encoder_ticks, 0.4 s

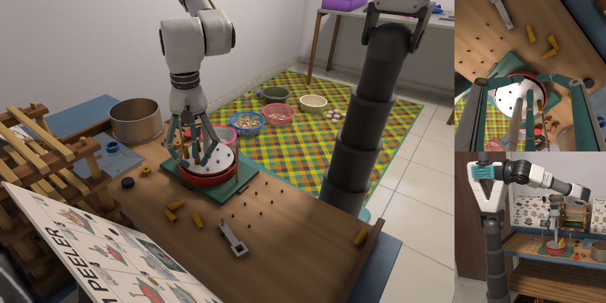R joints 52 52 -79 108 62 -79 131, 502 -256 122, 0 1 -100, 27 -96 -1, 30, tips 0 -21 199, 19 11 199, -19 10 199. Torso joints 539. Base. Camera 866 172 567, -60 -53 -60, -65 76 -2
2644,2641,1145,3274,2757,1154,3536,30,0,-21,199,19,11,199,-19,10,199,539,0,0,2048

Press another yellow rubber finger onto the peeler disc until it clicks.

2662,2458,1131,3062,2738,1166,3601,32,0,-22,199,20,11,199,-20,11,199,540,0,0,2048
